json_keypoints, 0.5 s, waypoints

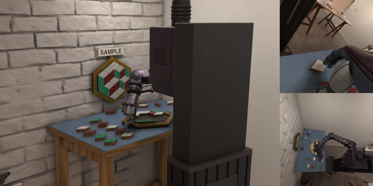R 394 -22 65, -5 11 -99, -68 73 11, 48, tips 12 9 105, 20 69 106, 5 70 105, -8 34 56, -18 33 50. Base. Camera -828 720 494, 82 -53 -21, -54 -84 0
{"arm": {"points": [399.7, -35.5, 184.4, 416.7, -47.2, 61.3, 370.4, 2.5, 69.2], "thumb": [12.4, 8.8, 104.6], "index": [19.5, 69.4, 105.6], "middle": [5.1, 70.2, 105.1], "ring": [-8.0, 34.0, 55.8], "little": [-18.2, 33.0, 49.7]}, "base": [0.0, 0.0, 0.000]}

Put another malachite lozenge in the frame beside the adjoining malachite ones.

{"arm": {"points": [340.4, 103.4, 171.7, 371.1, 92.6, 51.2, 306.8, 117.7, 52.3], "thumb": [12.5, 8.9, 104.6], "index": [19.6, 70.1, 105.8], "middle": [5.0, 70.1, 105.1], "ring": [-8.0, 34.1, 55.3], "little": [-17.7, 33.1, 49.2]}, "base": [0.0, 0.1, 0.000]}
